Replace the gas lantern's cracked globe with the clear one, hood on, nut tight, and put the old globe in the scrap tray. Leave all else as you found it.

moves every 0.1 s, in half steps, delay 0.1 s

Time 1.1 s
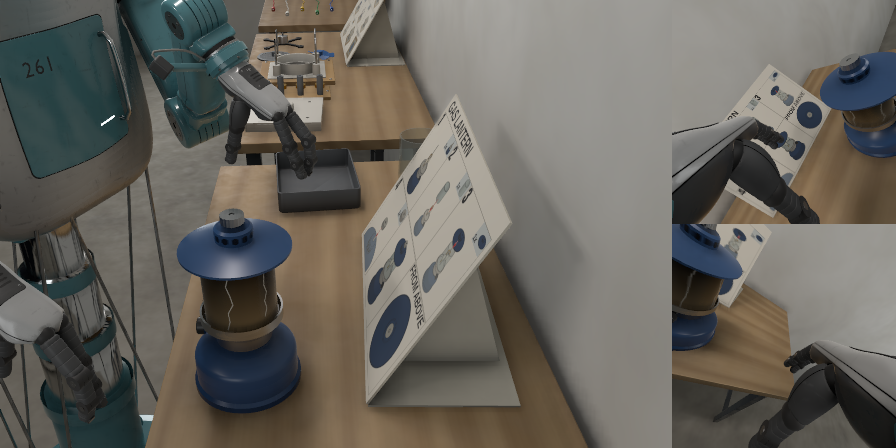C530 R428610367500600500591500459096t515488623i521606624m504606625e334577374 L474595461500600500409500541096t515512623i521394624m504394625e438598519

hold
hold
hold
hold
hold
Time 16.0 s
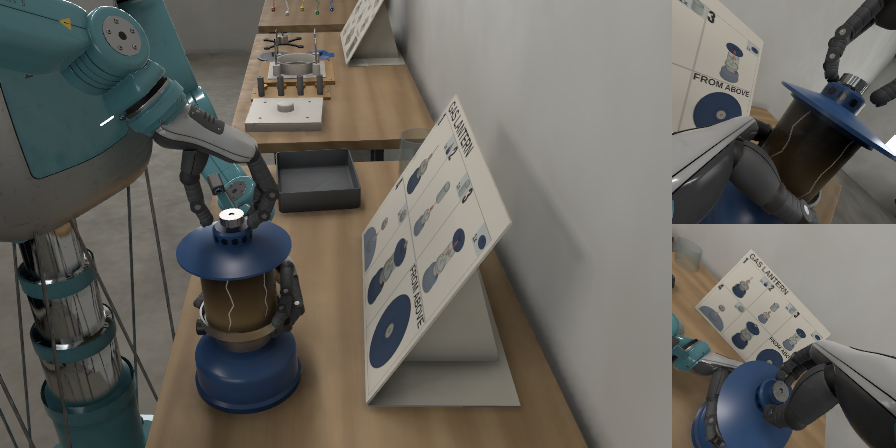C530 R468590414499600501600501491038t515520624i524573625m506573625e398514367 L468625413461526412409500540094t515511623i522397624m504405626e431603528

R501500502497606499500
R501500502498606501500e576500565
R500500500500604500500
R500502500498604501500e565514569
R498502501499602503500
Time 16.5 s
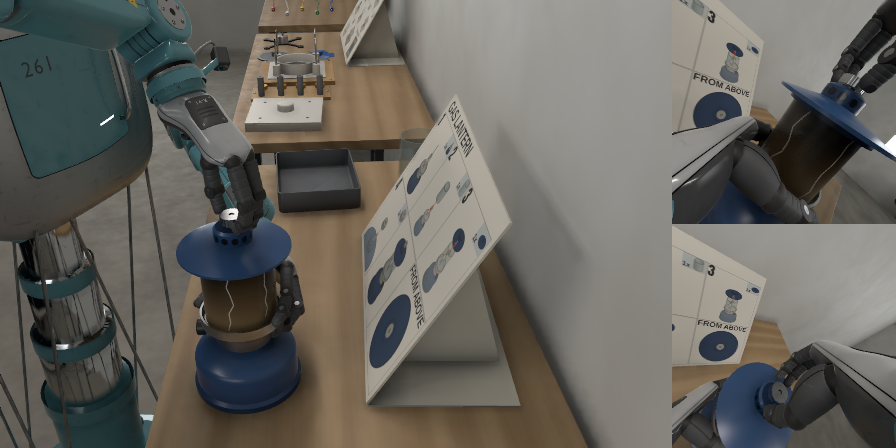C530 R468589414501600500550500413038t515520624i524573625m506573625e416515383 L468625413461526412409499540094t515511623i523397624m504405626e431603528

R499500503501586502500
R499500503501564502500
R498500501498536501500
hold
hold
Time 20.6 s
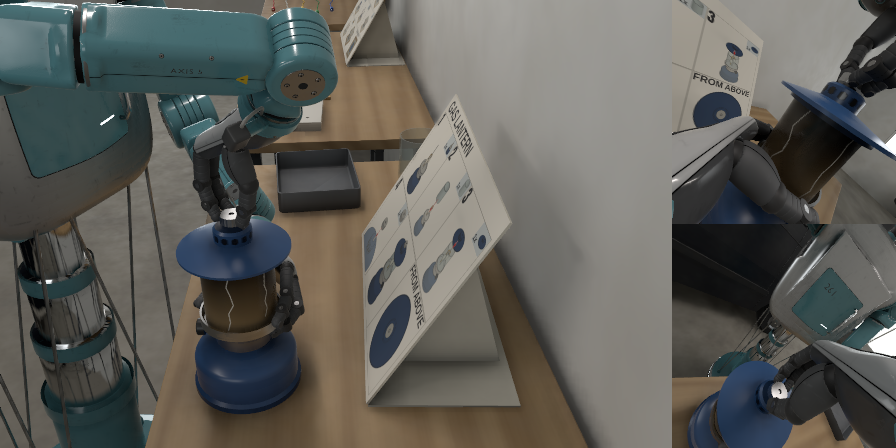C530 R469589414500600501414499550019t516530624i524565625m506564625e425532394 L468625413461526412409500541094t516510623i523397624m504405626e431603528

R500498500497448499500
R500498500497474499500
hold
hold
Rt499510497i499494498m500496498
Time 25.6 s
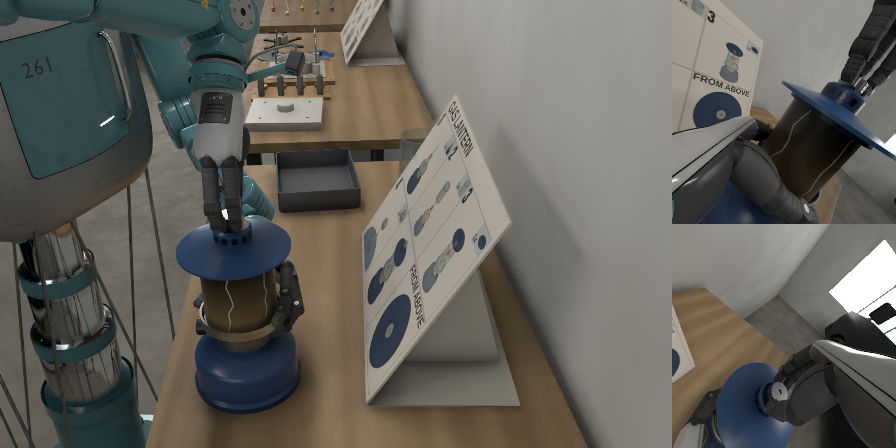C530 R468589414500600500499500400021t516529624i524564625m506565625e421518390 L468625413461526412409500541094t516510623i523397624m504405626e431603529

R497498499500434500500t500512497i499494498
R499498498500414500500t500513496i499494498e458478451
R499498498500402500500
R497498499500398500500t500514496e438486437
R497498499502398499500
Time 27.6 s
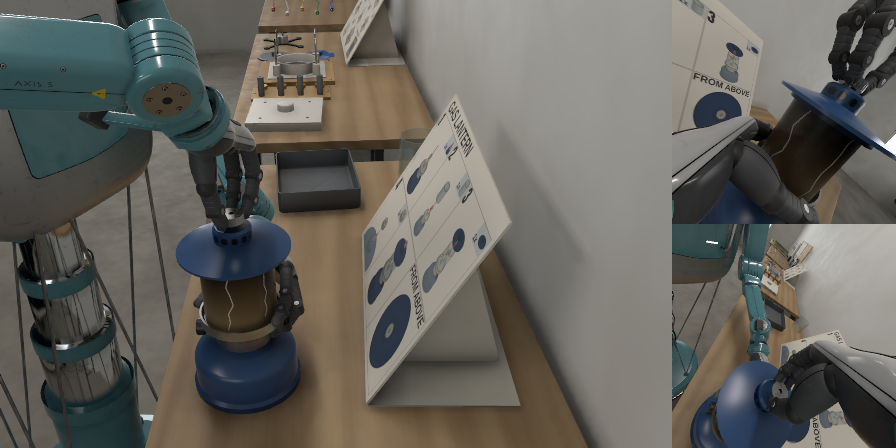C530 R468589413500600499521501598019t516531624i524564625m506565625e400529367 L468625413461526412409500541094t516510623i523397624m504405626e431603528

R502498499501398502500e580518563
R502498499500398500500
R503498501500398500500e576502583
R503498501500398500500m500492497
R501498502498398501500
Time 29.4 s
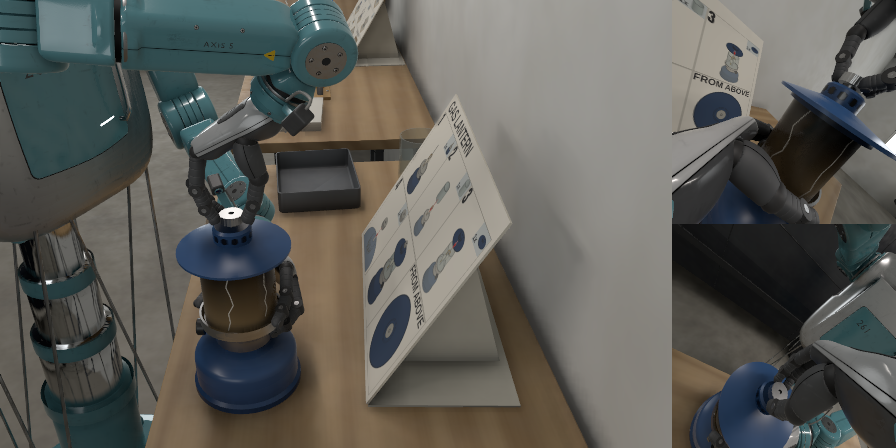C530 R469589413500600500404500528023t515528624i524566625m506567625e426531397 L468625413461526412409500541094t516510623i523397624m504404626e431603529

R497500499500572500500t500496500i500504500m500503500
R497500499500592500500t500493500i500507500m500506500e460498433
R499500498500600500500m500504500
R499500498500602500500i500503500
R497500499502602499500e426494416
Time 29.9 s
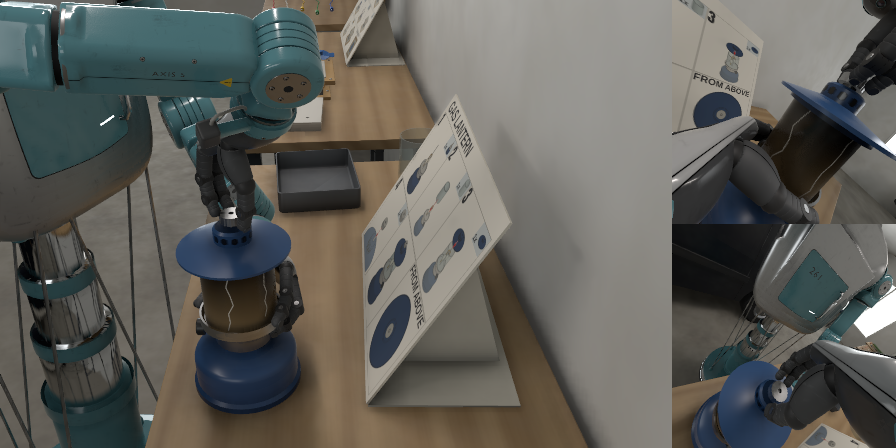C530 R469589413499600499455501589036t515522624i524573625m506573625e415532380 L468625413461526412409500541094t516510623i523397624m504404626e431603529

R497498499502602499500t500499500
R497500499502602499500e421480434
R497500499502600499500
R497500499502596499500
R498500501501592497500e447452477
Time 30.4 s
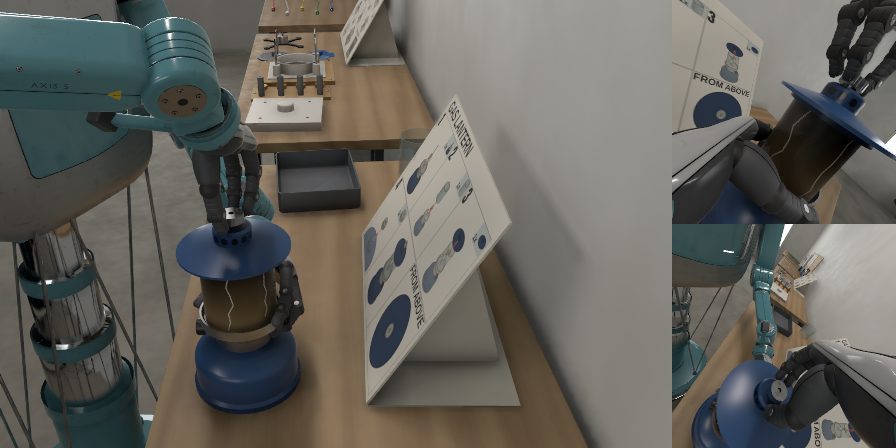C530 R468589413499600499544501590037t515521624i524573625m506573625e396526364 L468625413461526412409500541094t516510623i523397624m504404626e431603529

R499498503501578497500 Lt498488502i496525503m504503500
R497498504502564499500e488430508
R498500501500558500500e499432516
R497500499500556500500e499458512
R496500502501556502500e494498496
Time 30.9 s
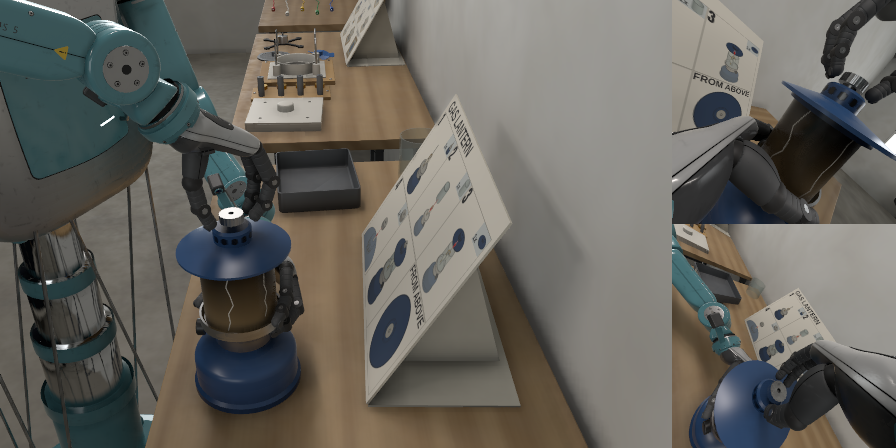C530 R468589413500600500588500548037t515521624i524573625m506573625e392511365 L468625413461526412409500541094t516510623i523397624m505404626e431603529

R498500501500560500500e497530488
R500500500499564498500e505542491
R502498499499576498500
R502498499500590500500
R501498502502598499500
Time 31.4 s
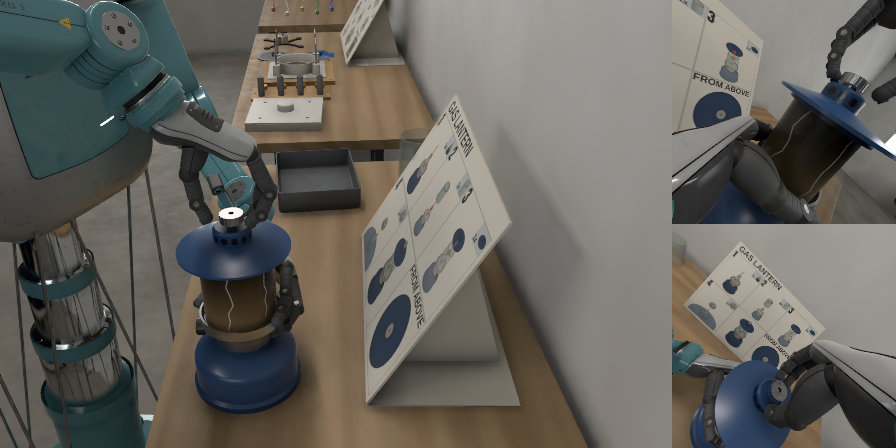C530 R468589413499600500599501484037t515521624i524573625m506573625e396518366 L468625413461526412409500541094t516510623i523397624m505404626e431603529

R501500502499602498500e571498550
R501500502497602499500
R501500502498602501500e576500570
R499502503501602502500e568500571
R501500502500602500500
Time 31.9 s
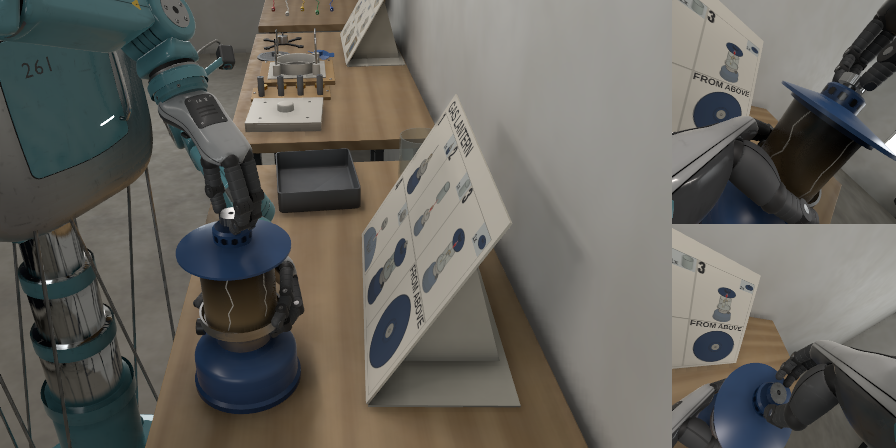C530 R468589413501600501545500411037t515521624i524573625m506573625e414518381 L468625413461526412409500541095t516510623i523397624m505404626e432603529

R498500501498590501500e545512556
R498500501499570503500e533496549
R498500501498542501500
R500500500500516500500
hold
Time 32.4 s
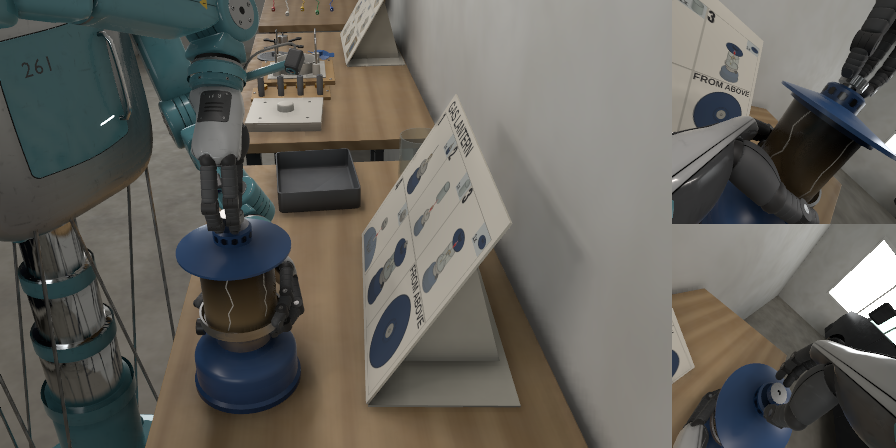C530 R468589414500600500493500400037t515521624i524573625m506573625e422519390 L468625413461526412409500541095t516510623i523397624m505404626e432603529

hold
R498500501t500501500i500499500m500499500
R499500503t500506500i500493500m500493500
Rt500508500i500492500m500492500
R500500500500498500500t501504499i499498499m500498499
Rt500500501i500498500m500498500
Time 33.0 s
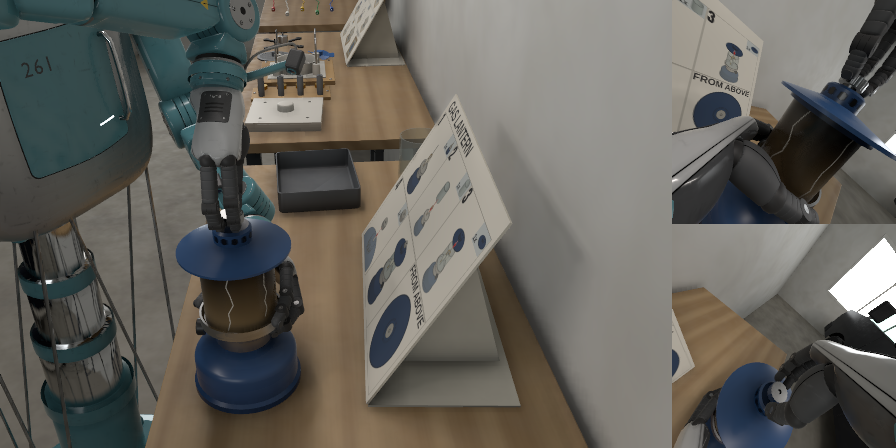C530 R468589414500600500493500400025t515527624i524566625m506566625e422519390 L468625413461526412409500541095t516510623i523397624m505404626e432603529

R500500500500496500500t500500501i500496500m500496500
R498498501500476500500t500504499i500497500m500497499e492486493
R498498501500452500500t501512497i499494499m500494498
R498500501500428500500t501516495i499493498m500493497
R499500498500410500500t501513497i499492498e455476449
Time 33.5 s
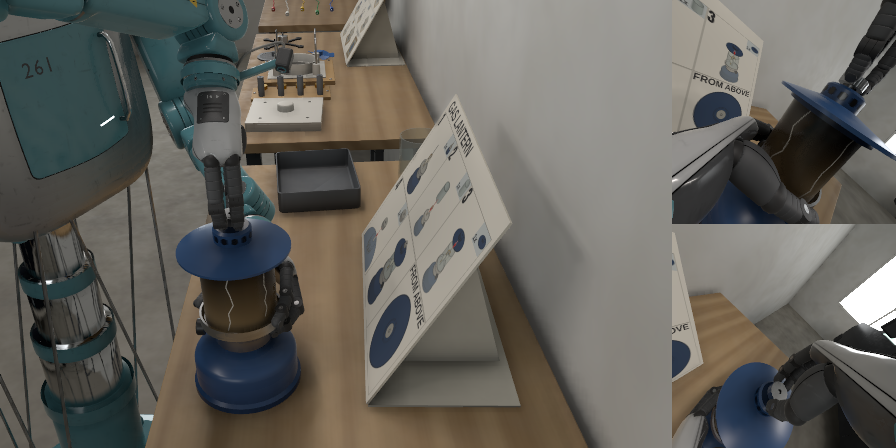C530 R468589414500600500519500402020t516529624i524565625m506564625e418516386 L468625413461526412409500541095t516510623i523397624m505404626e431603529

R499498498500400500500t501513497i499491498m500493498
R500498500500398500500
R500500500502400499500e428494435
R498500501502400499500t501514496
R498500501500398500500
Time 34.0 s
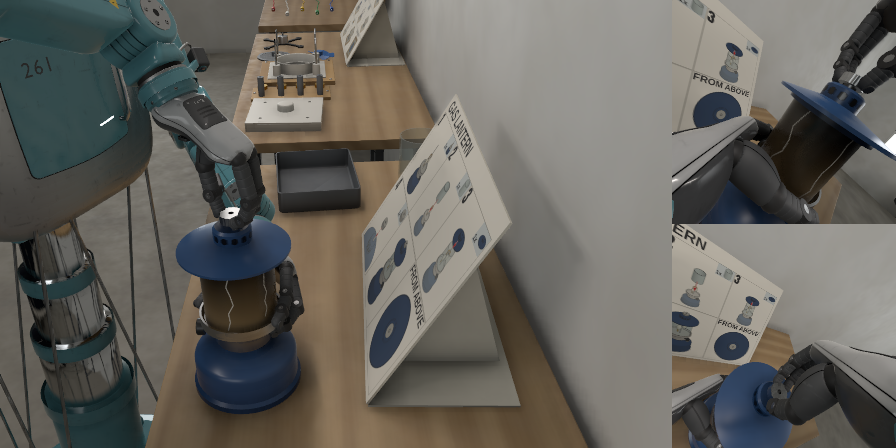C530 R468589413500600500589500455019t515529624i524564626m506563625e401513370 L468625413461526412409500541095t516510623i523397624m505404626e431603529

R498500501501400502500e442496464
R498500501501416502500
R498500501502432499500e480476496
R498500501502440499500
R500500500500444500500e496502497
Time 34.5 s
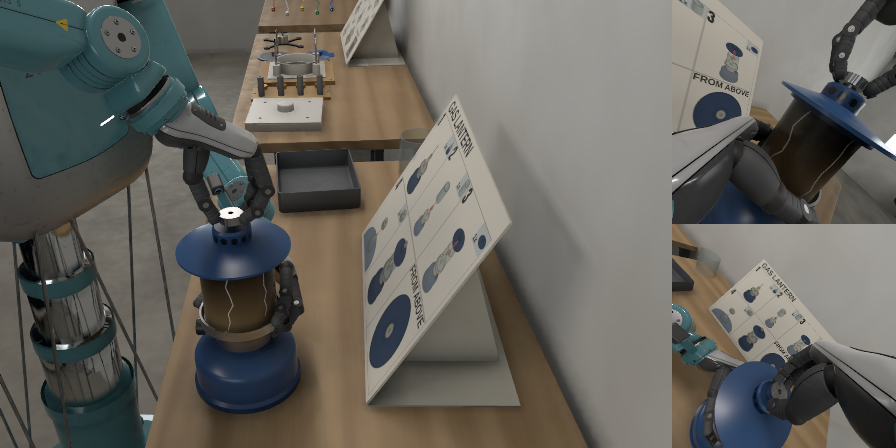C530 R468589413500600500595500531019t515529624i524564626m506563625e392510366 L468625413461526412409500541095t516510623i523397624m505404626e431603529

R500500500500444500500e496538487 Lt499487502m503503500
R499500498500444500500
R498500501500442500500t501512497i499493498m500495498
R498500501500430500500t501513496i499492497m500494497
R500500500500418500500
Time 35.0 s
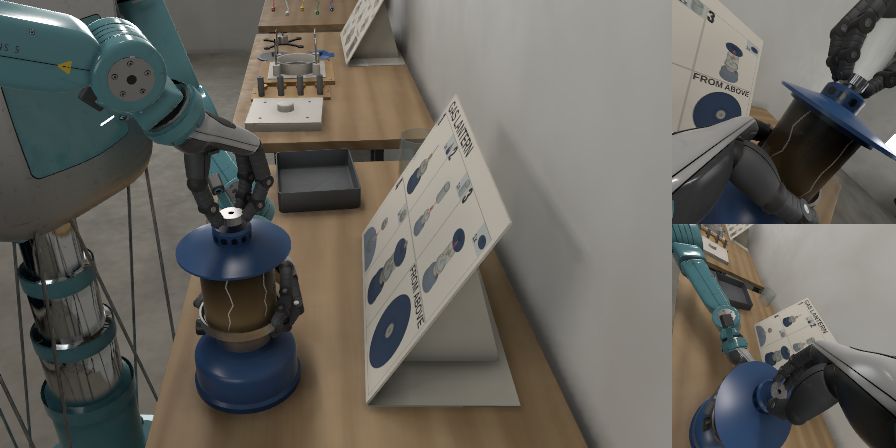C530 R468589413500600500567500575019t515529624i524564626m506563625e393523363 L468625413461526412409500541094t516510623i523397624m505404626e432603529

R500500500500408500500e551542526
R500498500500402500500
R498498501500398500500
R498498501500398500500e576514565
R500498500499398498500
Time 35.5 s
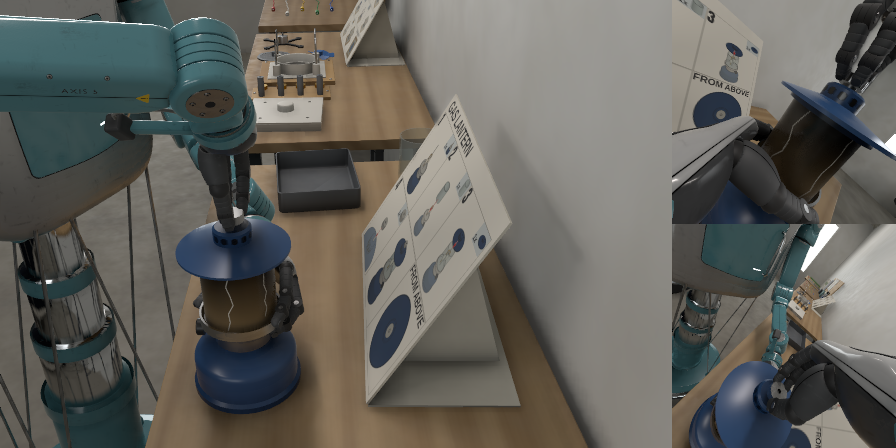C530 R468589413500600501485499599019t515529624i524564625m506563625e410531375 L468625413461526412409500541095t516510623i523397624m505404626e432603529

R500498500497398499500
R499498498497398499500e565494584
R499498498497398499500
R499498498496410500500
R499498498496428502500
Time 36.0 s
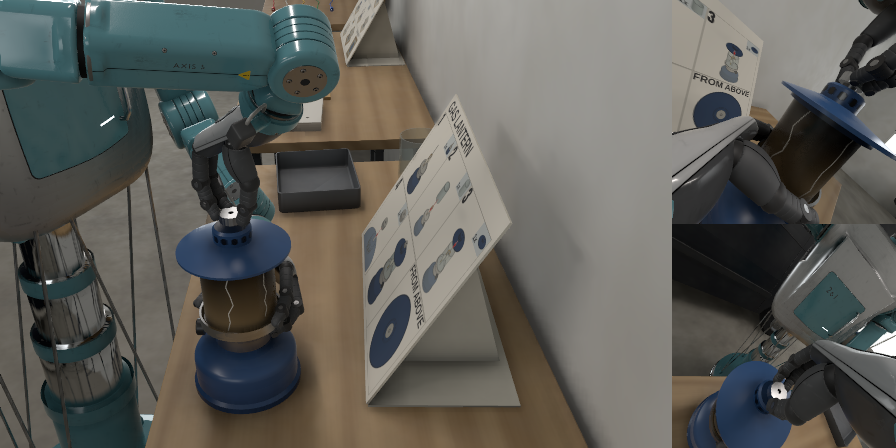C530 R468589414500600501412500547019t516529624i524564625m506563625e425532394 L468625413461526412409500541095t516510623i523397624m505404626e431603529

R499498498498454501500
hold
R499498498499496498500
hold
hold
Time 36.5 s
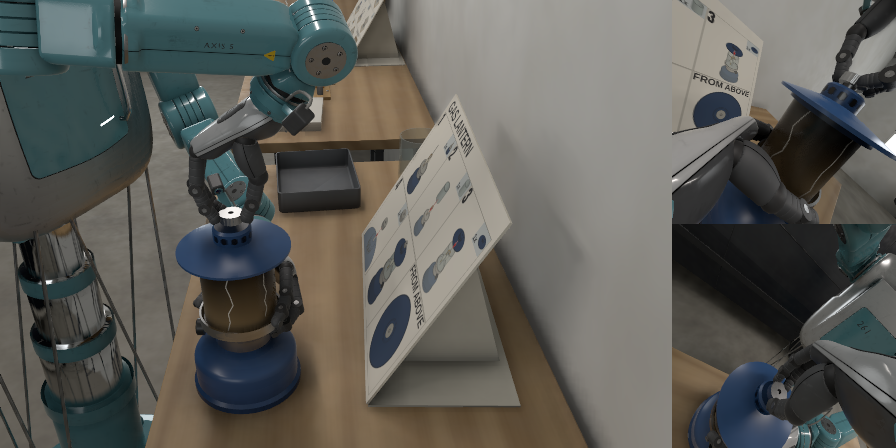C530 R468589414500600500402500521019t516529624i524564625m506563625e427531398 L468625413461526412409500541095t516510623i523397624m505404626e431603529

Rt500506499i499496499m500497499
Rt500499500i500501500m500501500
hold
R499498498500502500500t500499500i500502500m500501500
R500500500500516500500t500498500i500502500m500502500
R500500500500538500500t500497500i500503500m500503500
R499500498500562500500t500494500i500506500m500508500e483500466
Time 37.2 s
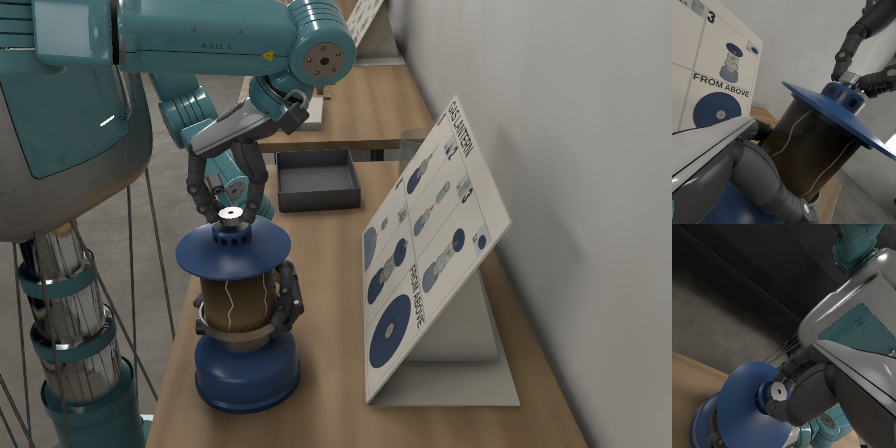C530 R469589414500600500406500534026t515526624i524568625m506566625e426532396 L468625413461526412409500541095t516510623i523397624m505403626e431603529

R499500498500584500500m500507500
R499500498500598500500m500504500
R497500499502602499500e442496417
R497500499502602499500
R498498501502602499500
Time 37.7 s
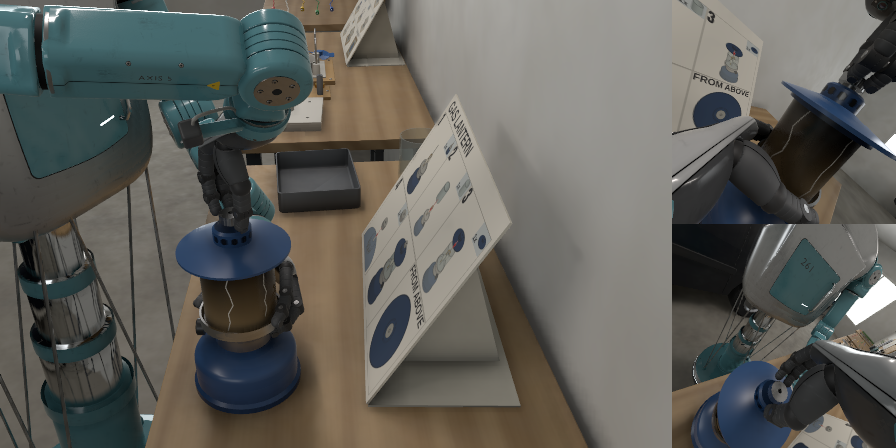C530 R468589413500600499465501594037t515521624i524573625m506573625e413531377 L468625413461526412409500541095t516510623i523397624m505403626e432602529

R498500501502602499500e422484431
R497500499502602499500 Le496502497
R498500501502598499500i499500500
R498500501502594499500
R498498501501584497500e460440486
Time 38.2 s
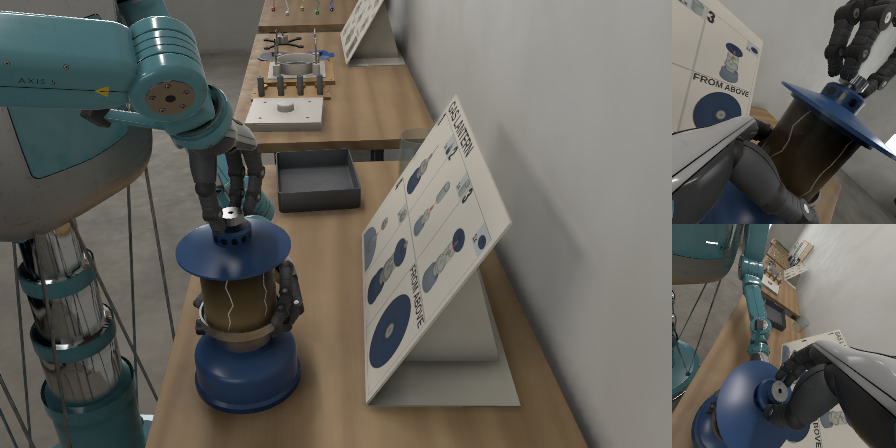C530 R468589413499600499553501585037t515521624i524573625m506573625e395525364 L468625413461526412409500541095t516510623i523397624m505403626e431603529

R498498501501570497500
R498498501502562499500
R498500501503558501500e500450513
R497500504501558502500e500484504
R497500504500560500500e499520494
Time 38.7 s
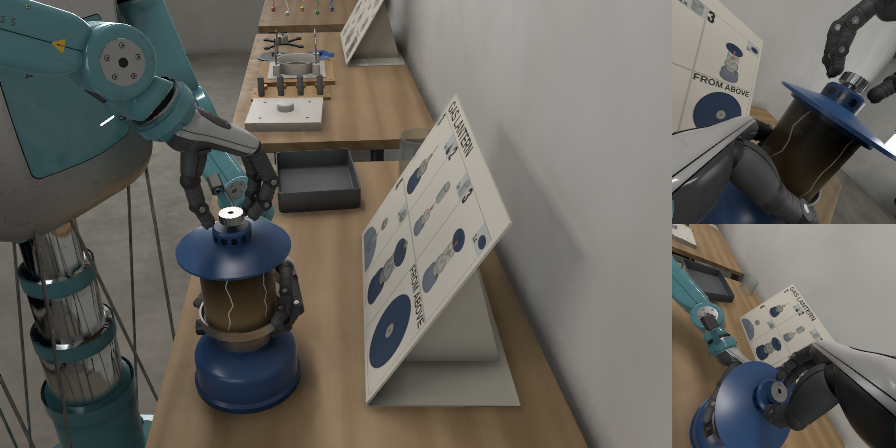C530 R468589414499600500591501541037t515521624i523573625m506573625e392511365 L468625413461526412409500541095t516510623i523397624m505403626e431603529

R500500500499562498500e502540490
R502498499499570498500
R502500499500586500500
R503498501500596500500
R503500501499602498500e569502546
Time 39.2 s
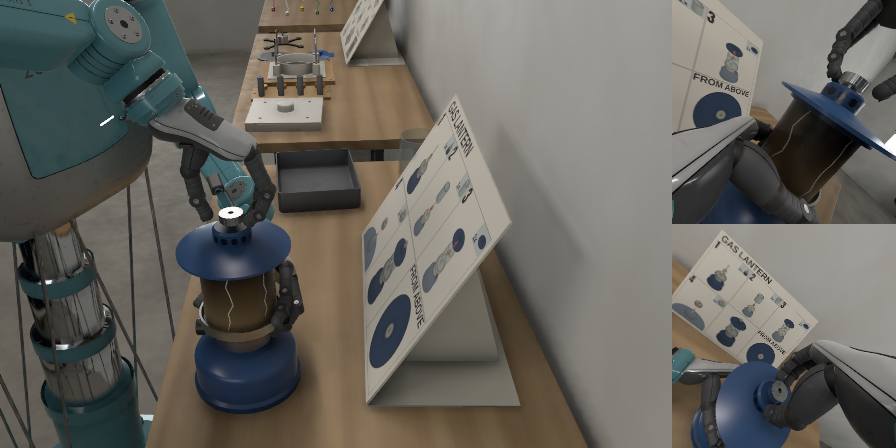C530 R468589414499600500596501471037t515521624i523573625m506573625e399518367 L468625413461526412409500541095t516510623i523397624m505403626e431603529

R501500502499602498500
R501500502500602500500e574502564
R500500500499602503500e571498572 Lt500487502m502504500
R500500500499602503500
R499500503498594501500e549512560
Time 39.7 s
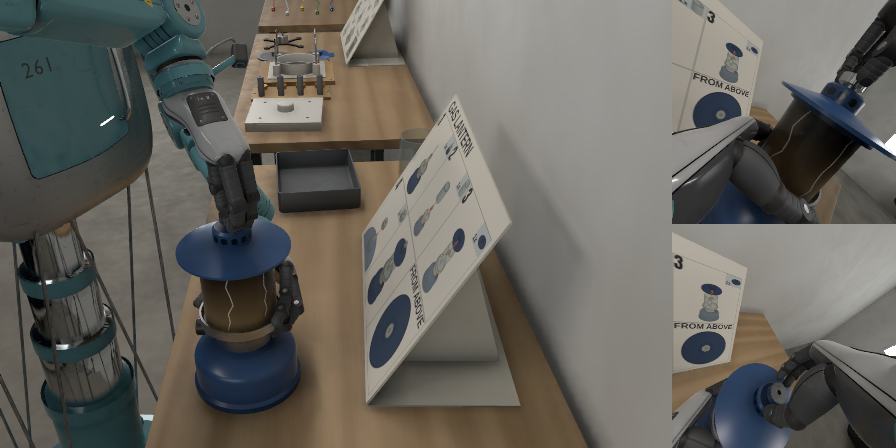C530 R468588414501600501533500406037t515521624i523573625m506573625e416519383 L468625413461526412409500541095t516510623i523397624m504403626e431603529

R498502501498576501500e536500551
R498500501498552501500e523488538
R500498500500524500500
hold
hold
